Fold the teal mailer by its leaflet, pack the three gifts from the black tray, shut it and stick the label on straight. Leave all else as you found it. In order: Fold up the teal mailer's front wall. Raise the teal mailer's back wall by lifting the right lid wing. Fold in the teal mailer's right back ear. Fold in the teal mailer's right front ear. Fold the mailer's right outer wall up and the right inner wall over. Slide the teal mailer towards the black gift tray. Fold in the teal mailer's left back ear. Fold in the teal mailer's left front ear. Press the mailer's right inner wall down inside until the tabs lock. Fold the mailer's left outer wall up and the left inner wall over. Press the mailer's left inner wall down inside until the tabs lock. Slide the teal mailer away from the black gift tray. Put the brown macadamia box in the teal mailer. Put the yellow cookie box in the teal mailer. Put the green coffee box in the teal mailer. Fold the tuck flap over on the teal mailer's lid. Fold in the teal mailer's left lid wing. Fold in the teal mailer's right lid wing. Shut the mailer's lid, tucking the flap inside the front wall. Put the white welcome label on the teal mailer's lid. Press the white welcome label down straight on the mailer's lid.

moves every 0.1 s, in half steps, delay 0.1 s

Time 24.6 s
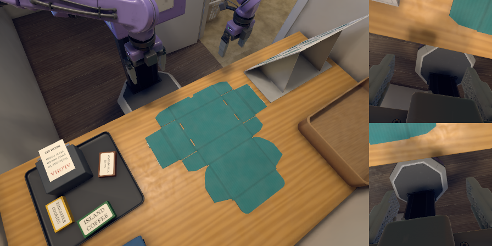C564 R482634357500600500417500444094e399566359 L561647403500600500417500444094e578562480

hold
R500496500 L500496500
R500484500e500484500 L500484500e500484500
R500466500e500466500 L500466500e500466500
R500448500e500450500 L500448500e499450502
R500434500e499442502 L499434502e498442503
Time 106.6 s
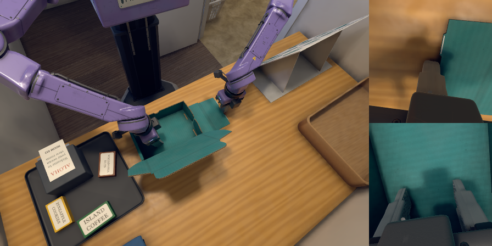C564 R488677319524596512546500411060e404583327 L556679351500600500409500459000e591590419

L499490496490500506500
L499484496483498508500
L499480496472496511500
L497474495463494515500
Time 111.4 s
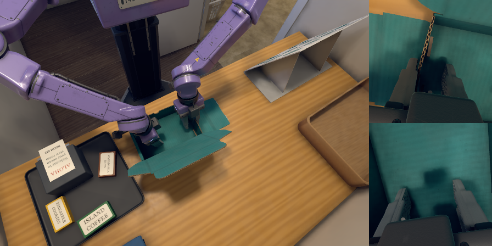C564 R488677319524596512546500411060e404583327 L521672330518595474411505454036e560571391

L515502490460504473500e466486489
L513500489463504477494
L512500493471502484500
L511500497485500494481
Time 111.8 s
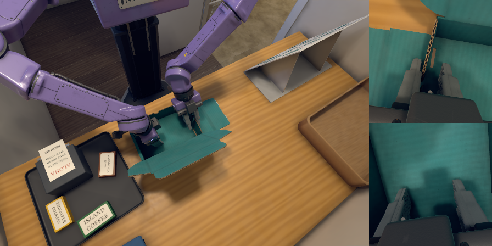C564 R488677319524596512546500411060e404583327 L523672329532583454411509455027e555568389

L509502498494500500500
L508502500497500503497
L504502499497500503500
L503502497499500504500
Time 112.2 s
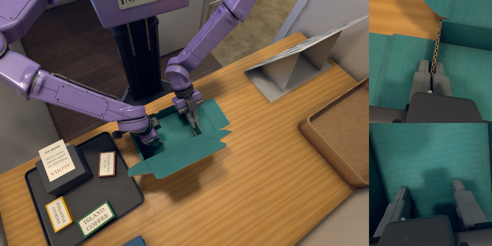C564 R488677319524596512546500411060e404583327 L525672329533579448411507454007e554567389

L501502496496500505500
L501504496496500507500
hold
L501504496499500504500
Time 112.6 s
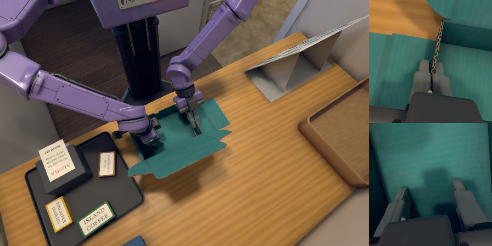C564 R488677319524596512546500411060e404583327 L525672329531579446411504454007e556567390

hold
hold
hold
L501504496502500501522
hold
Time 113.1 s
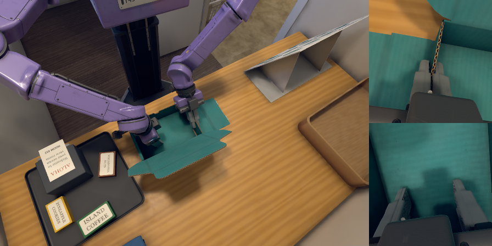C564 R488677319524596512546500411060e404583327 L525672329530579446411502454007e557568390

hold
hold
L501490498503500503500
L500470500511500507500
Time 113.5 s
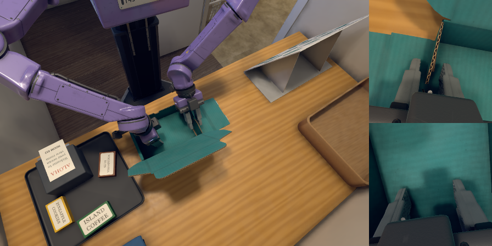C564 R488677319524596512546500411060e404583327 L525672329530579446411502454029e557568390

L501454502516500511500
L507446506521498514500
L510448509523498515500
L512448509523498515500
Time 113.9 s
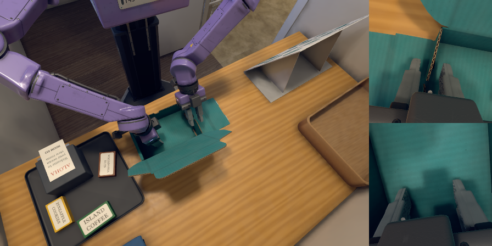C564 R488677319524596512546500411060e404583327 L525665330525585453411501454029e559562393

L531460523527500516500e553478541
L565478543532502519500e579492559
L597504562538502521472e599512570
L615532571542504522500e598530572
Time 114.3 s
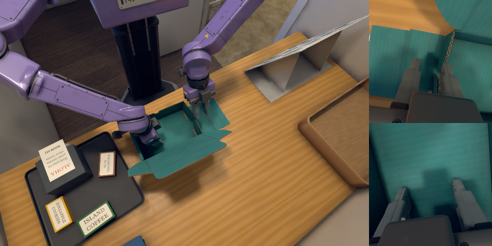C564 R488677319524596513546500411060e404583327 L531658335517593467411500454029e567557399

L617558573542504520500e588548565
L614574570540506519500e574558557
L599578564537506518500e558560547
L583568554529506514500e541552534
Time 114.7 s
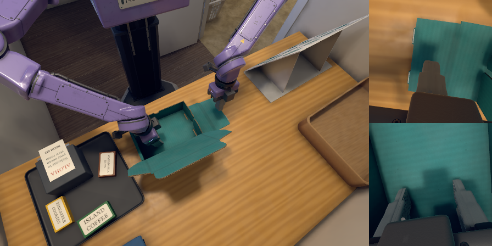C564 R488677319524596512546500411060e404583327 L549666346506599488410500456000e582564411

L557556536522504510500e524542519
L531548517e510534503
L510540503
L499534496
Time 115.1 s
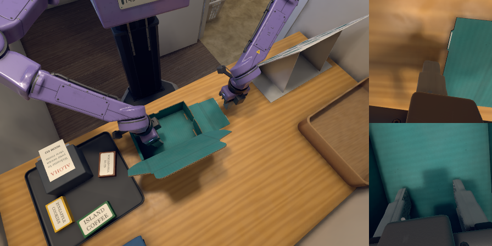C564 R488677319524596512546500411060e404583327 L558676353500600500409500458000e587571415

L494524492
L492514492
L490508491
L488504491
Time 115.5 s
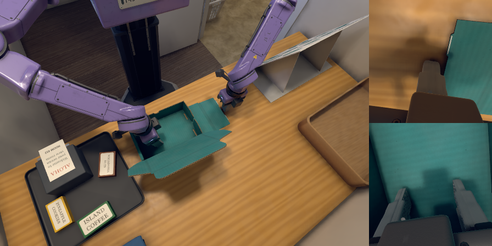C564 R488677319524596512546500411060e404583327 L557679352500600500409500458000e586574413

L488502491
L490502491
L494502492
hold
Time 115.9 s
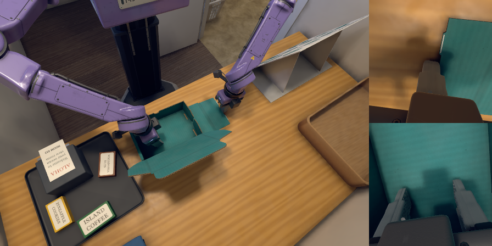C564 R488677319524596512546500411060e404583327 L555679351500600500409500458000e585574411

hold
hold
hold
hold
L498502493
L496504493
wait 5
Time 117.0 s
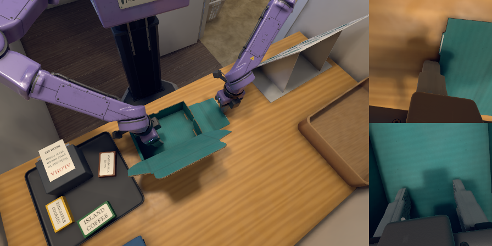C564 R488677319524596512546500411060e404583327 L555679351500600500409501458000e585574411

L494500492499502504500
L494496492496502505500
L494490492490500508500
L494482492481500509500
L494476492470498511500
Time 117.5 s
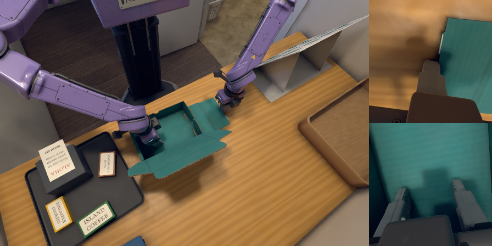C564 R488677319524596512546500411060e404583327 L555678351498600498409498458000e586574412

L492472492461496514500e541494569
L490470491455492519500e543500578
L486468490456490523500e543508584
L484468489459490528500e540518583
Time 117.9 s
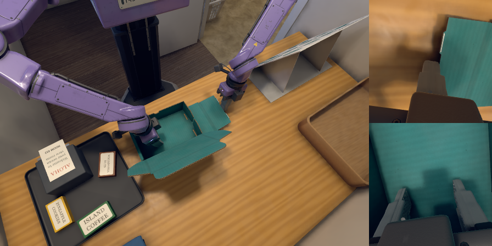C564 R488677319524596512546500411060e404583327 L555674350492597477411482458000e591572421

L482468489464490534500
L480468488468492541500
L478466488473496545500
L473466486477500548500
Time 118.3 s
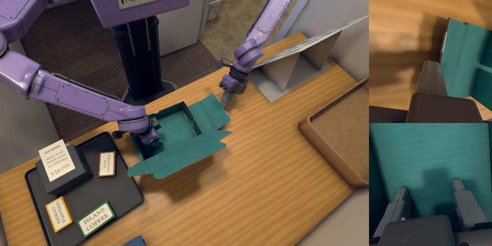C564 R488677319524596512546500411060e404583327 L552668349476587457419458459000e597575434

L467466483481502549500
L461462475487506548500
L454460471491512547500
L443456464496516545500
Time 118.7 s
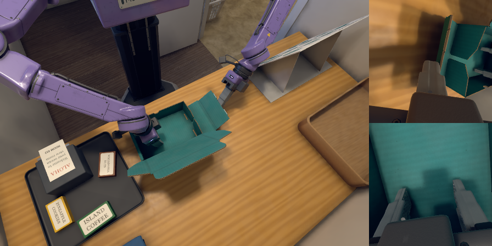C564 R488677319524596512546500411060e404583327 L546662347454573450433434465000e600581442

L434458461497520541500
L423466456501520534500e487546455
L418476453503520528500
L419490453505518518500
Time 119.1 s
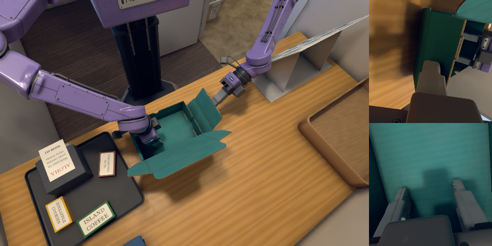C564 R488677319524596512546500411060e404583327 L536656341434561455446421472000e599589440

L427498457505514512500
L450504470505508505500
L474504482
hold
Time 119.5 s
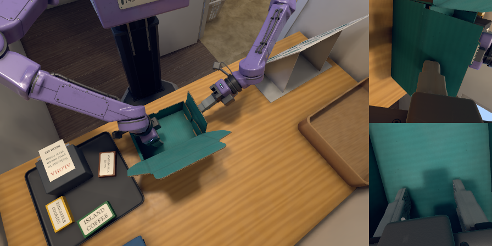C564 R488677319524596512546500411060e404583327 L525655335427557462449418474000e595593429

hold
hold
Le499508502
Le500522508
Le500536516
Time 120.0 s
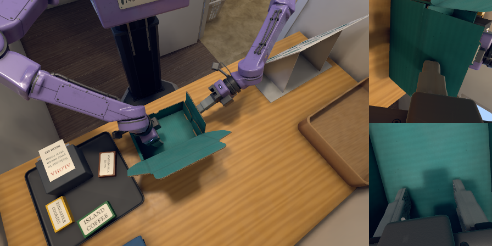C564 R488677319524596512546500411060e404583327 L524655335427557462449418474000e595593428

Le498544516
Le496538514
hold
hold
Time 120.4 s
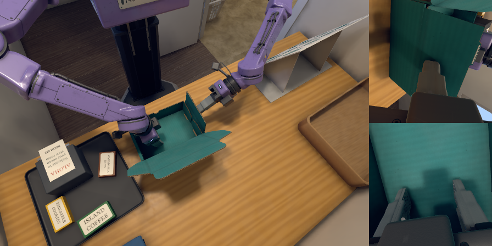C564 R488677319524596512546500411060e404583327 L524655335427557462449418474000e595599430

hold
hold
L496516491504500495500
L491526487505502489540
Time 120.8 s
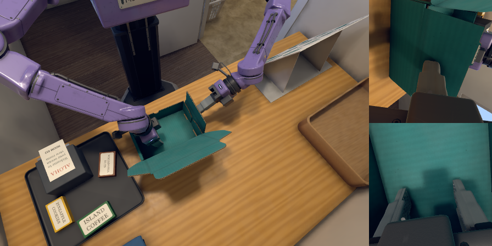C564 R488677319524596512546500411060e404583327 L524655335427557462449418474000e594601431

L484534483505502489540
L480532482504502493540
L476526483504500495530
L476526483505500491529
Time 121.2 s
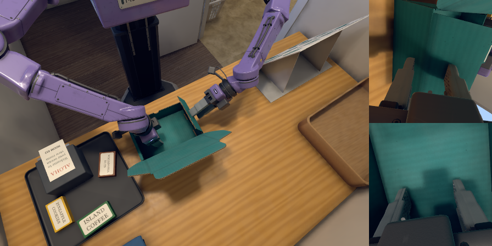C564 R488677319524596512546500411060e404583327 L522659333430562464445421472058e593600426

L474526482511500482500
L475528485516500471496e476464442
L483528487521500462500
L490528491522500458496
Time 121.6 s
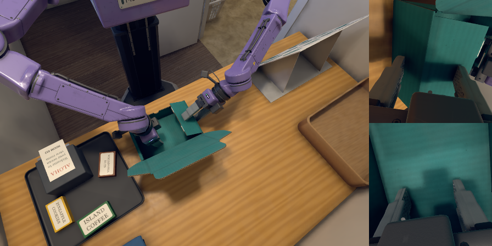C564 R488677319524596512546500411060e404583327 L518663331437570468437429468068e590598420

L498526493522500456500
L502524494522500456495
L504522495522500456500
L504520495522498456500e444450439
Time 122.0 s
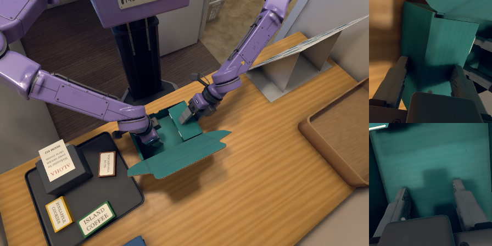C564 R488677319524596512546500411060e404583327 L517667331455587478423450461060e584588409

L505518495517498461500e448460448
L505514495511498466495e453466458
L505512495506498471500e459472466
L507512496504498470497e462476471
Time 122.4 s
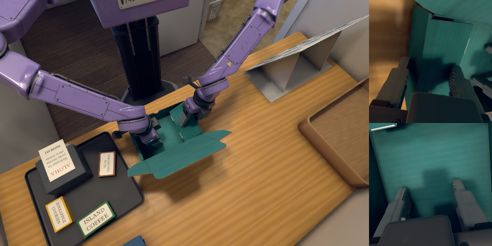C564 R488677319524596512546500411060e404583327 L517669331475596485415471457055e576581400

L507512496502498471500e462474473
L508512494502498471497e461476475
L508512494500498471500
L508512494498498470493
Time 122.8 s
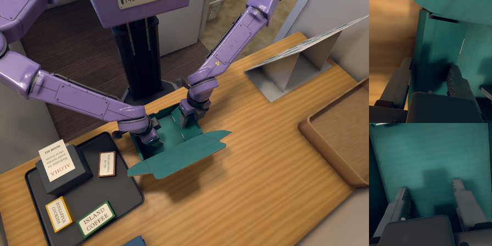C564 R488677319524596512546500411060e404583327 L518670330491599486412486455050e570577396

L512512493492498467500
L515510492485500463497
L517512490476500460500e449466480
L518510488469502462494
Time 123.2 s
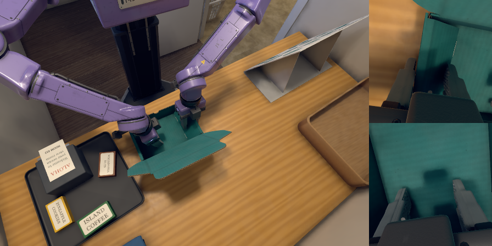C564 R488677319524596512546500411060e404583327 L519671330510598481411500455040e563572392

L518508488464502465496
L516508488460502471497
L516504488460502472500e458486487
L515502490463504477494
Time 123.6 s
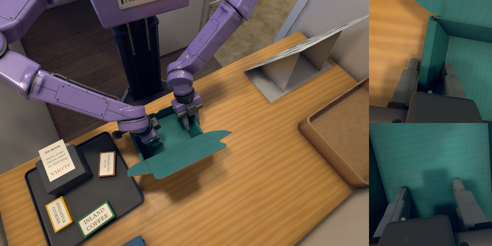C564 R488677319524596512546500411060e404583327 L522672328527588461411508455033e555567389

L516504494473502484500
L517506498486500490490
L516506500495498495490
L515508500499498498490
